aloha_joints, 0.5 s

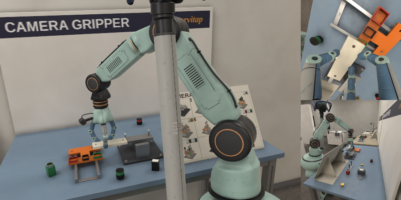R joints -44 23 98 -7 53 49, 346 349 106, -1 0 -100, 100 -1 -1, 46, tips 0 -40 147, 22 14 144, -22 15 144. Torso joints 242. Base. Camera -625 420 574, 92 -26 -30, -29 -96 -4
[-0.773, 0.408, 1.705, -0.130, 0.924, 0.852, 0.32, 0.000, -0.040, 0.147, 0.022, 0.014, 0.144, -0.022, 0.015, 0.144, 0.242, 0.000, 0.000, 0.000]

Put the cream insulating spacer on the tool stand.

[-0.544, 0.353, 1.687, -0.087, 0.998, 0.593, 0.21, 0.000, -0.017, 0.139, 0.022, 0.000, 0.141, -0.021, 0.000, 0.141, 0.242, 0.000, 0.000, 0.000]
